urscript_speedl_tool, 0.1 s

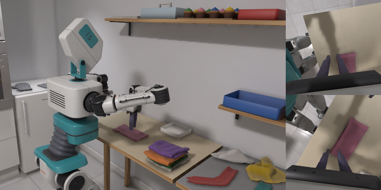R -42 636 1431, -5 99 9, 37 -7 93, 34. L -238 623 1606, 12 98 -12, 70 0 71, 28. Base. Camera 1514, 1 28 96, 100 -4 0

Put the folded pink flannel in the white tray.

speedl(in_tool([0.035, 0.070, 0.025, 0.07, 0.00, -0.68]), a=5) # right
rq_move(181) # right
speedl(in_tool([0.062, 0.002, -0.059, 0.00, 0.00, 0.00]), a=5) # left
rq_move(187) # left
set_base([0.000, 0.000, 0.00])
